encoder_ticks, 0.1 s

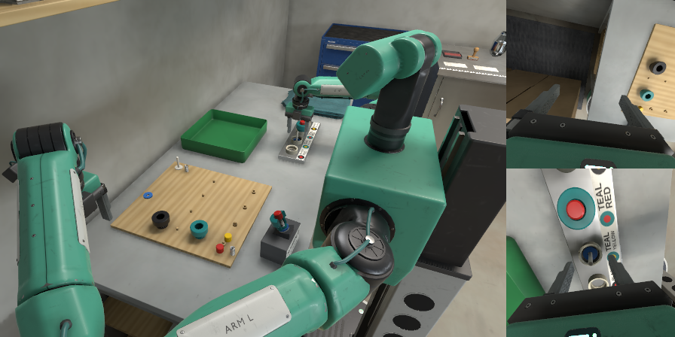R joints 101 106 -105 119 -94 89 -73, 346 -572 76, -1 0 -100, -100 6 1, 64. L joints 104 57 -84 99 -80 106 -136, 570 339 278, 1 0 -100, 0 -100 0, 110. Torso joints 542. Camera 118 619 767, 27 -75 -60, -94 -35 2
3200,3252,857,3403,975,3056,1217,64,3232,2694,1092,3177,1141,3250,503,110,542

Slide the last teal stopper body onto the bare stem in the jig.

3200,3228,881,3437,992,3080,1272,64,3232,2693,1092,3176,1141,3250,503,110,542
